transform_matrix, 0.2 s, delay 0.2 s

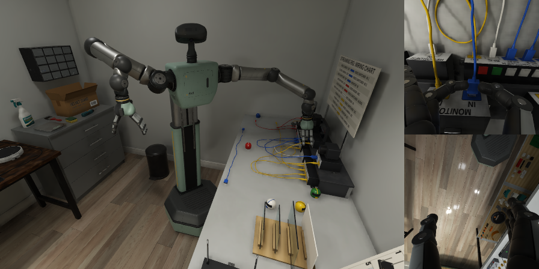R 269 -468 347, 0 0 -100, 42 91 0, 126, tips 0 -75 145, 23 74 147, 0 74 147, -23 74 147. L 523 620 102, 11 10 -99, -65 76 0, 14, tips 0 20 129, 23 -103 129, 0 -12 132, -23 -102 130. Base. Camera 1191 -570 764, -77 43 -46, 49 87 -2
right matrix: -0.906 0.423 -0.004 0.269 0.423 0.906 0.001 -0.468 0.004 -0.001 -1.000 0.347; gripper: 0.126; thumb: 0.000 -0.075 0.145; index: 0.023 0.074 0.147; middle: 0.000 0.074 0.147; ring: -0.023 0.074 0.147
left matrix: -0.748 -0.654 0.114 0.523 -0.647 0.757 0.096 0.620 -0.149 -0.002 -0.989 0.102; gripper: 0.014; thumb: 0.000 0.020 0.129; index: 0.023 -0.103 0.129; middle: 0.000 -0.012 0.132; ring: -0.023 -0.102 0.130
base: 0.000 0.000 0.000

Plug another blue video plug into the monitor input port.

right matrix: -0.906 0.423 -0.003 0.269 0.423 0.906 0.002 -0.468 0.004 0.001 -1.000 0.347
left matrix: -0.748 -0.654 0.114 0.527 -0.647 0.756 0.097 0.624 -0.150 -0.001 -0.989 0.102; gripper: 0.000; thumb: 0.000 -0.003 0.114; middle: 0.000 0.023 0.100; ring: -0.023 -0.104 0.128
